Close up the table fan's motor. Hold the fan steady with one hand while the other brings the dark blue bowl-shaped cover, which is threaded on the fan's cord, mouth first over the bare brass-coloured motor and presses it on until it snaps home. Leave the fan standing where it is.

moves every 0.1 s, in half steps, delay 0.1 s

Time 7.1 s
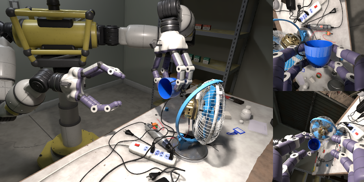C524 R484580427598501483492591459093t529441735i529559735m471559735r471441735e314647483 L545579447512595470446531578086t530555734i529443734m471456734r471542733e586543570

L486490484501468511500
L489498485498466514500e495494480
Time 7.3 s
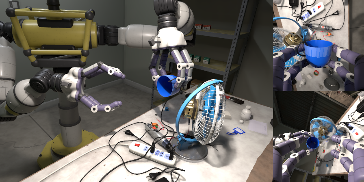C524 R484580427598501483492591458093t529441735i529559735m471559735r471441735e314647483 L543576446514595473437529572086t530555734i529443734m471456734r471542733e584542563

L489498487498466514500e496492484
L487496486498468514500
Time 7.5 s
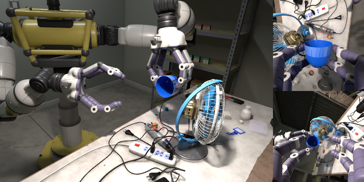C524 R484580427598501483492591459093t529441735i529559735m471559735r471441735e314647483 L542576444512596475426526563086t530555734i529443735m471456734r471542733e584541560

L488498484496468514500
L489500487496468514500
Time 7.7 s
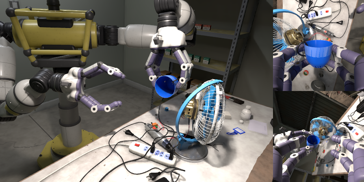C524 R484580427598501483492591459093t529441735i529559735m471559735r471441735e314647483 L540575443510597476418522552086t530555734i529443734m471456734r471542733e583541558

L487498486498468516500
L487496486498468516500
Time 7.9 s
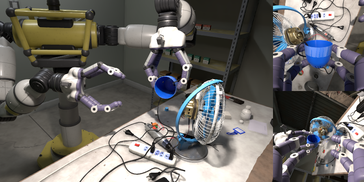C524 R484580427598501483492591459093t529441735i529559735m471559735r471441735e314647483 L539576441508597476410518541086t530555734i529443734m471456734r471542733e583541557

L489498487496468514500
L488498489496466514500
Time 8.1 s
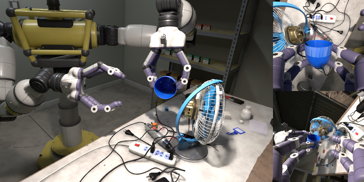C524 R484580427598501483492591459093t529441735i529559735m471559735r471441735e314647483 L537575439505597477405512529086t530555734i529443735m471456734r471542733e582541555

L488498489498466516500
L489498487498468516500
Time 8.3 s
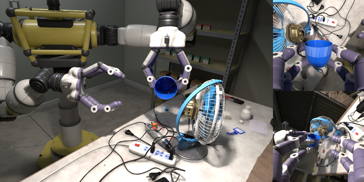C524 R484580427598501483492591459093t529441735i529559735m471559735r471441735e314647483 L536575438503597476402507516086t530555734i529443735m471456734r471542733e582541555

L487498486496468514500
L487498486496468514500
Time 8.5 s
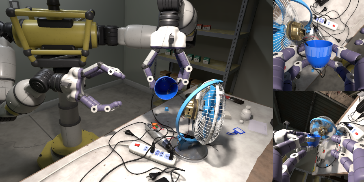C524 R484580427598501483492591459093t529441735i529559735m471559735r471441735e314647483 L535575437500597476400501503086t530555734i529443735m471456734r471542733e582542554

L489498487498468516500e499496498
L491500487498468516500e500498500
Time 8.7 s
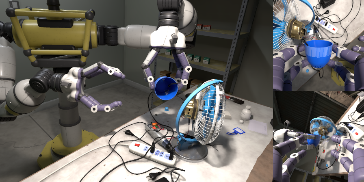C524 R484580427598501483492591459093t529441735i529559735m471559735r471441735e314647483 L533575435499597475401496490086t530555734i529443734m471456734r471542733e582542553

L489502487496468514500e501498504
L491506485496466514500e500502500
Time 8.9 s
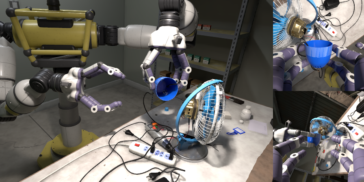C524 R484580427598501483492591459093t529441735i529559735m471559735r471441735e314647483 L532575434496596474403490477086t530555734i529443734m471456734r471542733e582542553

L496510484498466516500e500508500
R504498499 L498510483496468515500e502506507
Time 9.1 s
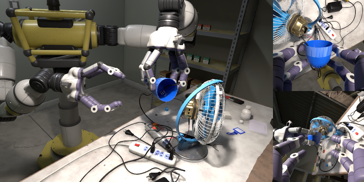C524 R484580427598501483492591459093t529441735i529559735m471559735r471441735e314647483 L531575432495596473408485464086t530555734i529443734m471456734r471542733e582542553

R509504498 L498514485496468514500
R516506496 L498512483496468515500
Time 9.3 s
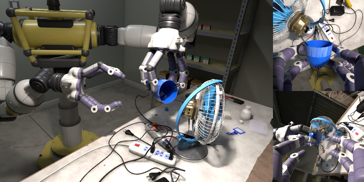C524 R484580427598501483492591459093t529441735i529559735m471559735r471441735e314647483 L530577430493595471414479453086t530555734i529443734m471456734r471542733e582542553

R522512495 L498514485498468516500
R528512495 L498514485498466516500
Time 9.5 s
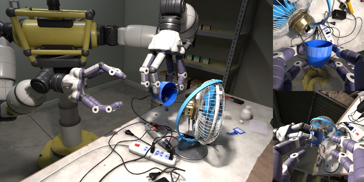C524 R486580427599501483492591459093t529441735i529559735m471559735r471441735e315646483 L530578428491595469422474442086t530555734i529443734m471456734r471542733e582543554

R531512493 L496514483496466514500
R533514492501500502500 L498512483496466514500
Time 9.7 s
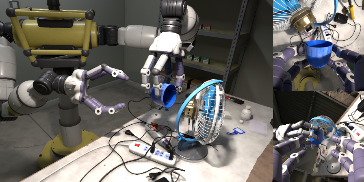C524 R489582426599501483492591459093t529441735i529559735m471559735r471441735e317646483 L530580426490594468433469433086t530555734i529443734m471456734r471542733e582544554

R531514492 L498512485496468515500
R531512493 L498514485496468515500
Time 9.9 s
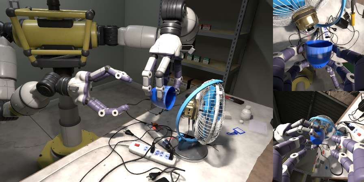C524 R493583425599501483492591459093t529441735i529559735m471559735r471441735e319645482 L529581424489593465444466425086t530555734i529443734m471456734r471542733e582545554

R531514493 L498514485496468514500
R531512493499502502500 L498510485496470514500
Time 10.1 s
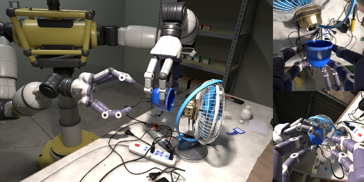C524 R496585424599502483491591459093t529441735i529559735m471559735r471441735e321643482 L529582422488592463456462419086t530555734i529443734m471456734r471542733e582546555

R526512494 L497508487497476512500
R519508497 L498506491498482508500
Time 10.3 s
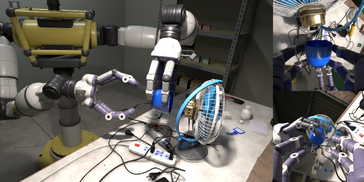C524 R499586424599502483491591459093t529441735i529559735m471559735r471441735e324642482 L529584420488591461468459414086t530555734i529443734m471456734r471542733e582547555

R511506499 L497504495499490504500
R504502499 L499502498499496502500
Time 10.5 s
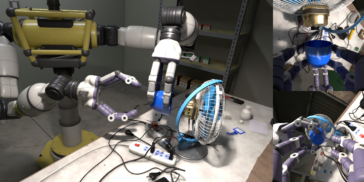C524 R502587423599503483490591459093t529441735i529559735m471559735r471441735e326641482 L528585419488591459477458412086t530555734i529443734m471456734r471542733e582547555

L500500500
hold
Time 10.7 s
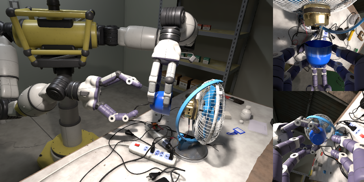C524 R503588423598503483490591459093t529441735i529559735m471559735r471441735e326641482 L528585419488591459478458412086t530555734i529443734m471456734r471542733e582548555

R500500500
hold
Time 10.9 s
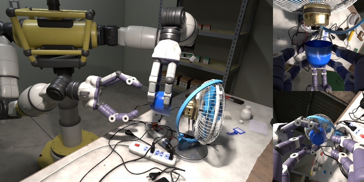C524 R503588423598503483490591459093t529441735i529559735m471559735r471441735e326641482 L528585419488591459478458412086t530555734i529443734m471456734r471542733e582548555

hold
R504500499
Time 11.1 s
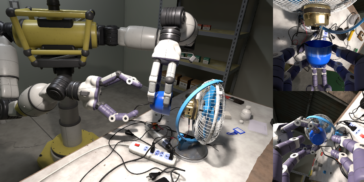C524 R503588423598503483490591459093t529441735i529559735m471559735r471441735e326641482 L528585419488591459478458412086t530555734i529443734m471456734r471542733e582548555

R511500499498502499500
R521500497499504498500 L502500501500498500500
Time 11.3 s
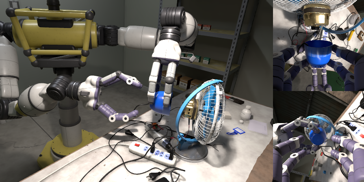C524 R503588423598503483490591459093t529441735i529559735m471559735r471441735e326641482 L528585419488591459478458412086t530555734i529443734m471456734r471542733e582548555

R530500497497506497500
R538500495497506497500 L500500500
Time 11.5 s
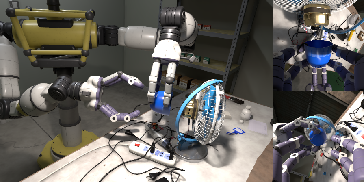C524 R505588423598502482490590458093t529441735i529559735m471559735r471441735e328641483 L528585419489591459479458412086t530555734i529443735m471456734r471542733e582548555

R543498493499506498500
R544498491
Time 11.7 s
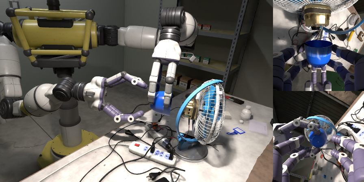C524 R509587422598501480491590457093t529441735i529559735m471559735r471441735e332640484 L529585419489591459479458412086t530555734i529443734m471456734r471542733e582548555

R541498492e526474488
R537502491e511468472
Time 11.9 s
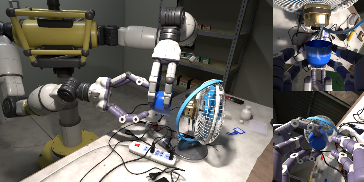C524 R514587421598500479491590457093t529441735i529559735m471559735r471441735e336639484 L528585419489591459479458412086t530555734i529443734m471456734r471542733e582548555

R533500492
R528500495
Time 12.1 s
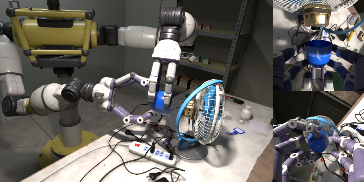C524 R518587420598500478491590457093t529441735i529559735m471559735r471441735e337635481 L528585419489591459479458412086t530555734i529443734m471456734r471542733e582547555

R521500497
R513500497
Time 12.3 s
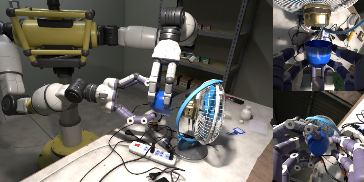C524 R522587419598500478491590457093t529441735i529559735m471559735r471441735e339633480 L529585419489591459479458412086t530555734i529443734m471456734r471542733e582548555

R507500496
R504500499
